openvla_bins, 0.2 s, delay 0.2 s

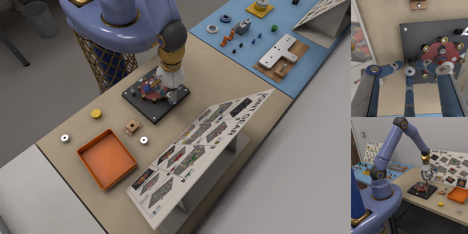R -20 -78 711, -5 48 88, -22 -86 46, 34, tips 0 -25 146, 22 12 146, -22 12 147. Base. Camera 1517, 3 -47 -88

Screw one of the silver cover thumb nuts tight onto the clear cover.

128 128 128 128 130 131 44 128 128 128 128 128 128 128 128 128 128 128 128
